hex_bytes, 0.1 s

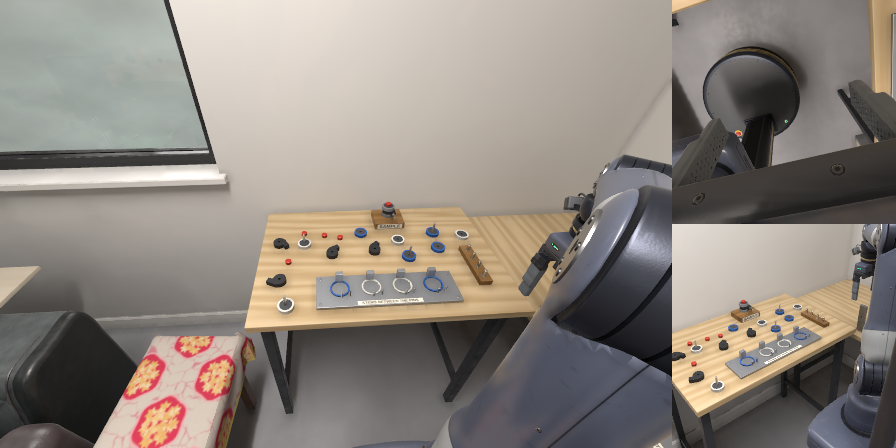R 421 421 341, 0 100 0, 100 0 9, 110. Base. Camera 713, 0 62 79, 100 0 0

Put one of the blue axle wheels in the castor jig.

7F28007FC80080080000085E7F17FD
